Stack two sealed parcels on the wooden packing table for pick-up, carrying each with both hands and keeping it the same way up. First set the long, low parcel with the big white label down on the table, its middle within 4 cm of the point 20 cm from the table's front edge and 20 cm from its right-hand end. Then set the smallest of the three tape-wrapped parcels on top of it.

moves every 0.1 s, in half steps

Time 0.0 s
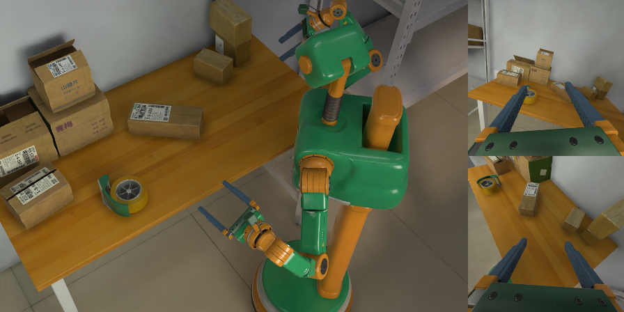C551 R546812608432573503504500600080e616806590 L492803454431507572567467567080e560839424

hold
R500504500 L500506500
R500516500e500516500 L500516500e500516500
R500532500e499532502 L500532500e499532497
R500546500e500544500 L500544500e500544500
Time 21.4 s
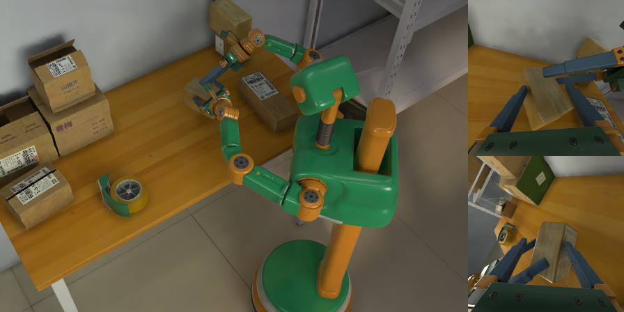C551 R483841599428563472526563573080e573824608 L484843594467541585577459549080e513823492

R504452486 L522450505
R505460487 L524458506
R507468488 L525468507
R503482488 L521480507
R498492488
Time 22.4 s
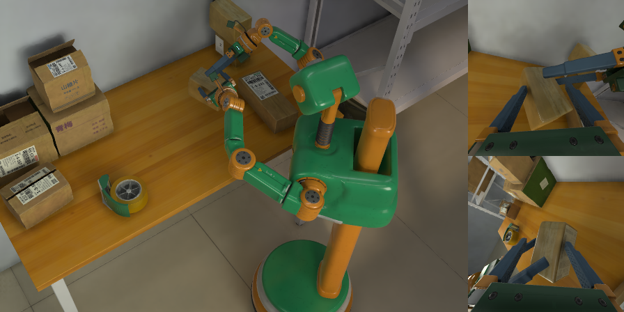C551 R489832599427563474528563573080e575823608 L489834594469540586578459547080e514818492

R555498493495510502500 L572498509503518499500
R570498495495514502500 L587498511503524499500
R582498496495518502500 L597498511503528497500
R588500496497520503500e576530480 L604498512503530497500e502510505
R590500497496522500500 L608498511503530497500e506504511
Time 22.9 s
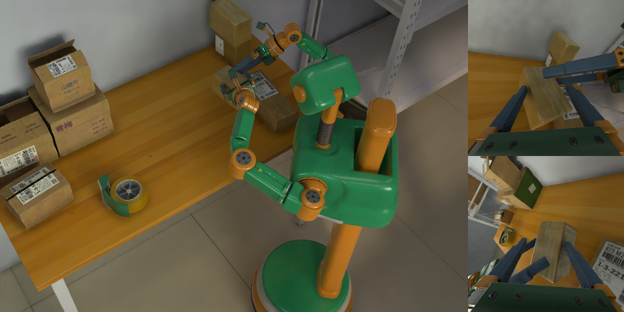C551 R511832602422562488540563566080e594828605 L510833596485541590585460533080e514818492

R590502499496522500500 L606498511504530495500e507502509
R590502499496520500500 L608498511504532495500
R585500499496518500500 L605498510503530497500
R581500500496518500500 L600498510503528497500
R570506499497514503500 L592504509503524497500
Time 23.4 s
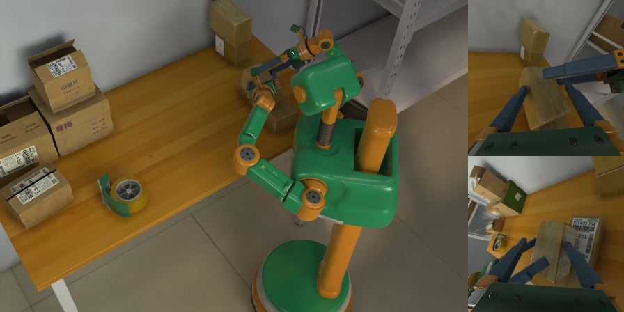C551 R535832604422562505553563556080e610836595 L534833599504541591590459514080e516817495

R555512498497508503500 L577510507503518497500
R538522497 L561520504e511508515
R521528496 L544528504e509498510
R505526493 L530526502504508495500e506494507
R497520492 L522520500
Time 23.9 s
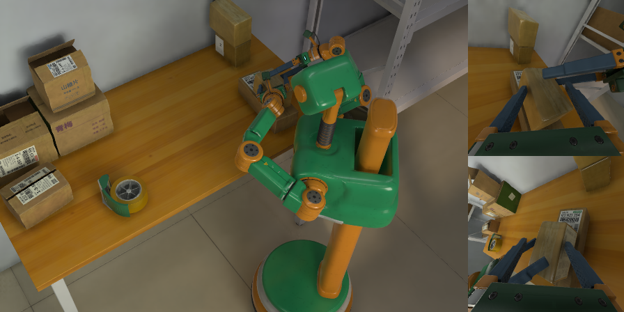C551 R544838605422562507555563555080e616843587 L542839600508540591591459510080e518817497

R492512492
hold
L519504502500506496500
hold
hold
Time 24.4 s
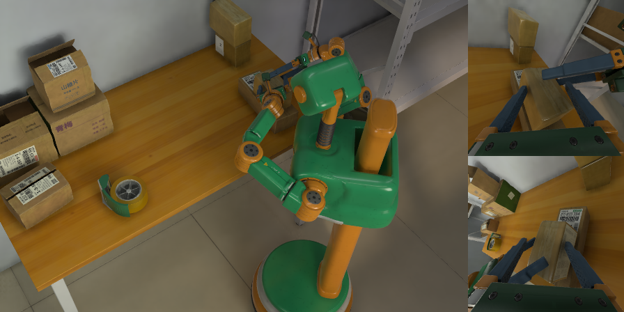C551 R544839605422563507555563555080e616844587 L542839600508540591591460510080e518817498

R503502499 L510504498
R512500503 L499504491
R518496508 L487500484
R522486509 L479490474
R523472508 L474478459
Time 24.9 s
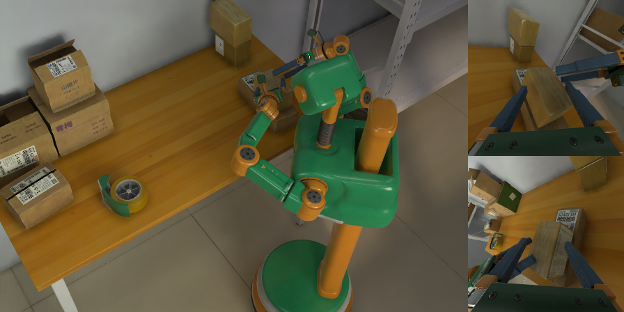C551 R548837607421561505554565554080e616844586 L539838596511539591590458507080e515817494

R523458508500502500500 L474470448
R520452509e493468521 L476464444
R518452508 L479464448
R515458504502500501500e500466511 L481468453e489476454
R512464503e507466499 L485474459e493478460
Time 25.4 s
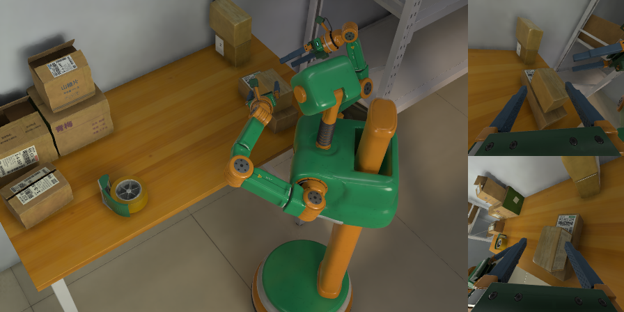C551 R553825609421561505554565554080e616835590 L533830582511539591590458507080e510811480

R510470502 L490478467
R507478503 L493484475
R504486502 L496492485
hold
hold
hold
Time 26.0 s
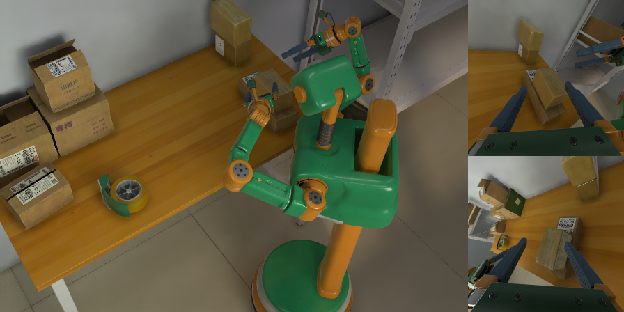C551 R554821610421561505554565554080e616831590 L531827578511539591590458507080e509809475

hold
hold
L499500497
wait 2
L501500498
hold
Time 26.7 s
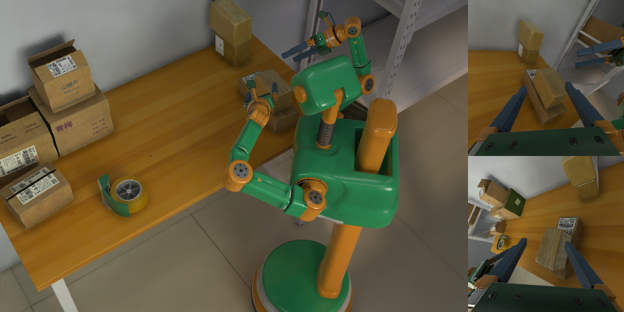C551 R554821610421561505554565554080e616831590 L531827578511539591590458507080e509809475

hold
hold
hold
hold
hold
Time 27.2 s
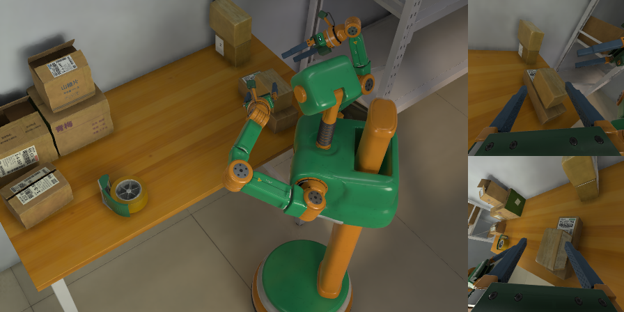C551 R554821610421561505554565554080e616831590 L531827578511539591590458507080e509809475

done
